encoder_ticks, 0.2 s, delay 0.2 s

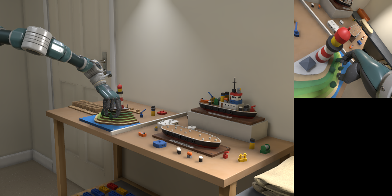R joints 38 87 -64 86 51 -70 102, 382 -637 858, -5 3 -100, 1 -100 -3, 35, tips 15 22 125, 24 71 125, 7 72 126, -10 40 66, -21 39 59. Torso joints 722. Base. Camera -860 -1632 1279, 82 53 -21, 54 -84 0
2484,3040,1316,3022,2633,1254,3208,35,15,22,125,24,71,125,7,72,126,-10,40,66,-21,39,59,722,0,0,2048

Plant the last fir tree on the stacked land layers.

2526,3110,1374,3083,2681,1190,3127,35,15,21,125,24,71,125,7,72,126,-10,40,66,-21,39,59,722,0,0,2048
